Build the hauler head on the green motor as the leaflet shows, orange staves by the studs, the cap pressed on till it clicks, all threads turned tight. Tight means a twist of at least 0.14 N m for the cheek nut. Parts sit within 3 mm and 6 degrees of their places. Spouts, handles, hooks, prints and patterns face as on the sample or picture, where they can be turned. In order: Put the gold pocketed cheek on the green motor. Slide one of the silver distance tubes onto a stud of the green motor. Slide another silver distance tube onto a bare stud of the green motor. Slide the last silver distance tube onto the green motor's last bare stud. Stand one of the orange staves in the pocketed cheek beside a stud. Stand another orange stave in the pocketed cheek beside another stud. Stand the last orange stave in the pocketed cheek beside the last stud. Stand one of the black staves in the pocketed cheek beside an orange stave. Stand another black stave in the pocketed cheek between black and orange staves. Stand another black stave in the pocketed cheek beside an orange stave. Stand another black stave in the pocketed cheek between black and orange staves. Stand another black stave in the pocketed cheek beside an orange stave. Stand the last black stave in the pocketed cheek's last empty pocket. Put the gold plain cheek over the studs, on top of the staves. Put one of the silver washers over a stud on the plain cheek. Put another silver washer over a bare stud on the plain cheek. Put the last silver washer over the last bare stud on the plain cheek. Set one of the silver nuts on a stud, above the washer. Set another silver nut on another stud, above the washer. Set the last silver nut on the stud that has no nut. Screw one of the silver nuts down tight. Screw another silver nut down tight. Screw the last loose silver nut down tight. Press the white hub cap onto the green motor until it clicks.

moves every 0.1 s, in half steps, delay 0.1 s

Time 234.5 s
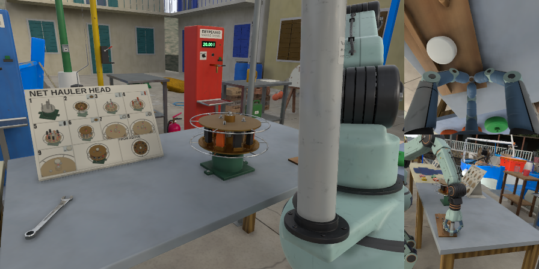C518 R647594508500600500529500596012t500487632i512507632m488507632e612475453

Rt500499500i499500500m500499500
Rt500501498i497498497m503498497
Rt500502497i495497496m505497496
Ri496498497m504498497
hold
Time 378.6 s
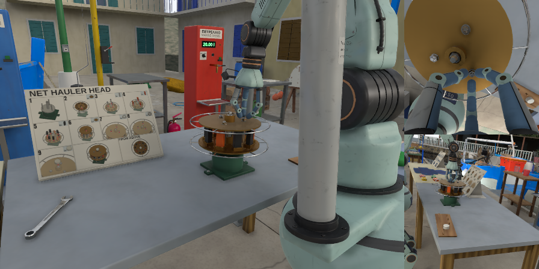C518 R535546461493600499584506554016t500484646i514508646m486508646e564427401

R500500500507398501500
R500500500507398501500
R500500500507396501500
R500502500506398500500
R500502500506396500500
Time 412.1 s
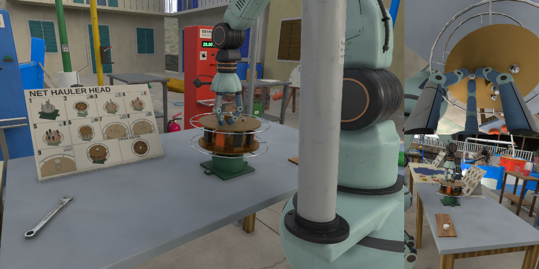C518 R518549450500600500558500581017t500484647i514508646m486508647e559428401

hold
Rt500505500i496498500m505497500
Rt500503500i496497500m501500500
Rt500506497i493496496m508496496
R500502500t500515491i481489487m520489486
Rt500522485i473485478m528484477
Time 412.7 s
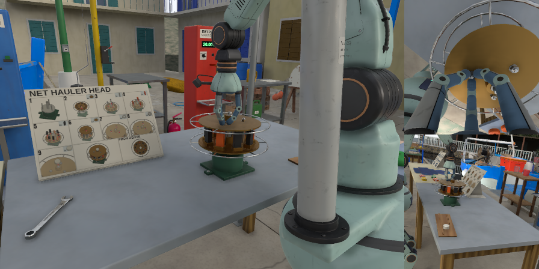C518 R518549450500600500558500581008t500489647i510506647m489506647e559428401

Rt500519488i478487483m524486482
Rt500512493i481490487m520489486
Rt500513492i481489485m521488485
Ri480489485m521488484
Rt500514491i479488484m522487483
Rt500515491i478488483m523487482
R500506500500502500500t500516490i477487482m524486481
R500508500500510500500t500516489i476487481m525486480
R500510500500522500500t500517489i475486480m526485479
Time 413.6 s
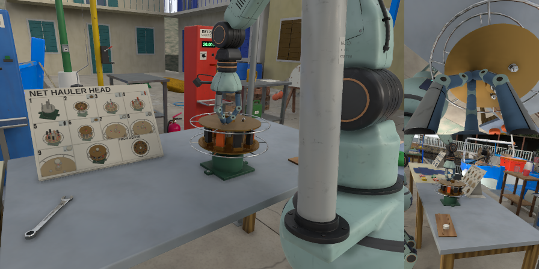C518 R518548450500600500560500580000t500494643i508504644m492504645e559428400

R500512500500534500500
R500512500500538500500t500519487i474485477m527484477
R498500501500498500500
hold
hold
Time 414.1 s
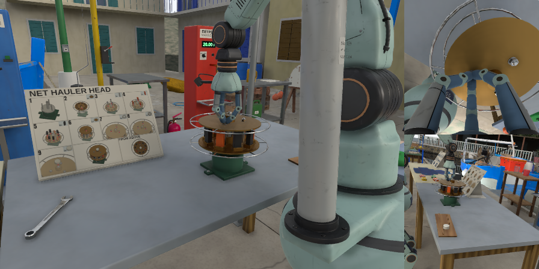C518 R518548450500600500569500572000t500494644i508504645m492504645e559428400

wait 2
R501500502i473485477
R501496502t500514491i477487482m523486481
R501492502t500503498i490494493m510494493
R501490502t500492502i503502500m497502500
Rt500488504i508505503m493504502
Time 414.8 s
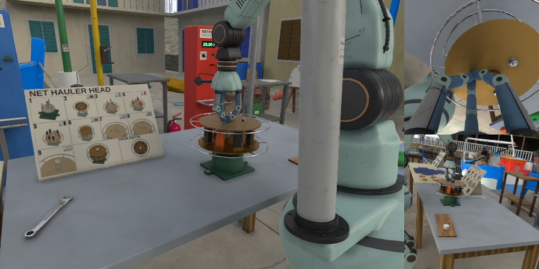C518 R518547450500600500569499572000t500496642i506503644m493504645e559428400

hold
Rt500495502
hold
R500498500t500494500i506503500m494503500
R499486498t500484500i514508500m487508500
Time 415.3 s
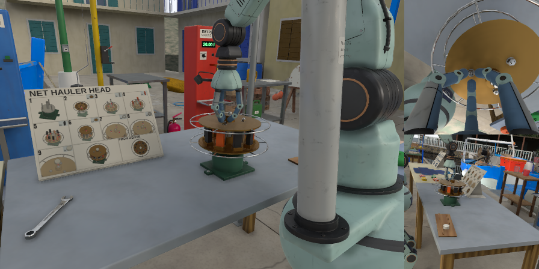C518 R518546450500600501569500572016t500484646i514508647m486508647e560427399

R500472500
R503464503
R510462504t500497500
R520464507500498500500i501501500m498501500
R531468513
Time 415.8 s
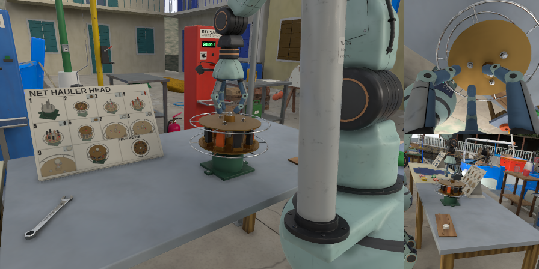C518 R520538451500600501569500572047t500468646i527516647m474515647e563426395

R558478524500498500500
R580490531
R593502537499498498500
R599512539499496498500
R599518539500496500500
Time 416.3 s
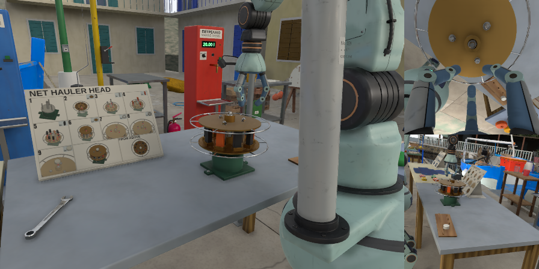C518 R539535458500600500567500574047t500468647i527516647m473516647e567425392

R599520539
R601520538501496497500
R599520539
R599520539499498498500
R599520539499496498500
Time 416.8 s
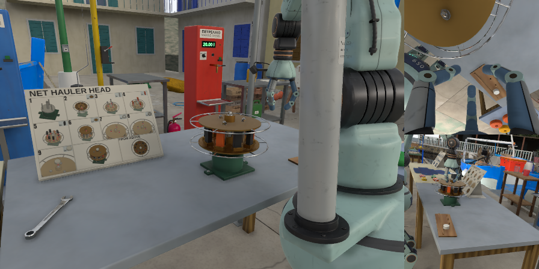C518 R566540469499600500565500576047t500468647i527516647m473516647e569426398

R601520540
R599520539502498499500
R599520539502496499500
R599520539501496497500
R599524539501496497500
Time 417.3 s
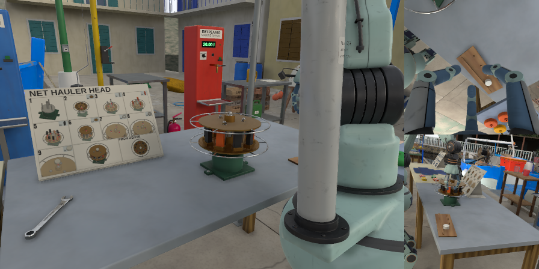C518 R594545480499600500563501578047t500468647i527516647m473516647e575430412

R596528538
R596534538501498497500
R596540538499496498500
R588552535
R580564531502498499500
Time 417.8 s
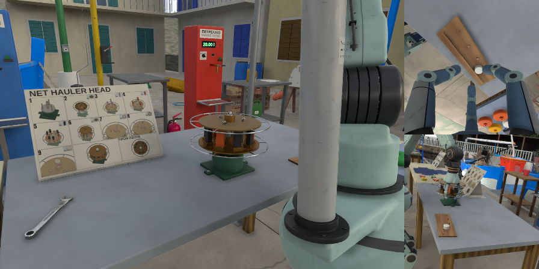C518 R620554491499600499560501580047t500468647i527516647m473516647e588439427

R565578527502496499500
R552586521
R534580514501498497500
R518568507501498497500
R505546502502498499500
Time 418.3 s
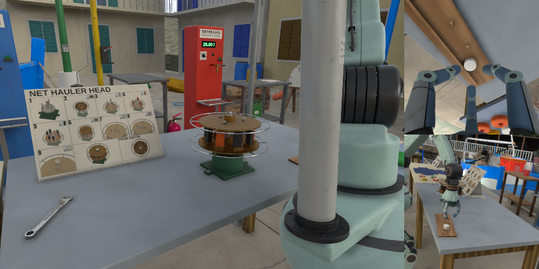C518 R635574497500600499558501581047t500468647i527516647m473516647e601453441

R500528500
R500514500
R500506500
hold
hold
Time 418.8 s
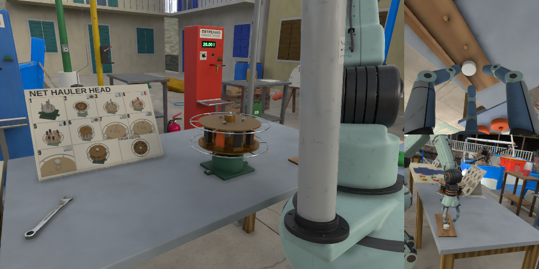C518 R635580497500600500558500582047t500468647i527516647m473516647e603457445

hold
R500514500
R500528500
R500534500
R500536500
R499530498
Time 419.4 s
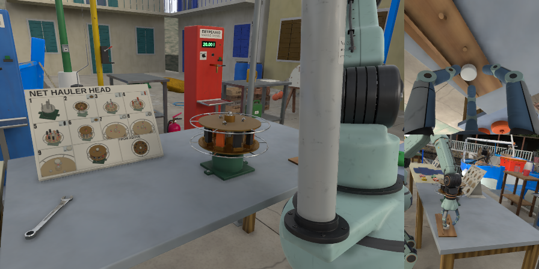C518 R635586497500600500558500582047t500468647i527516647m473516647e603460446

R500520500
R500510500
hold
hold
Rt500505500i496497500m505497500
hold
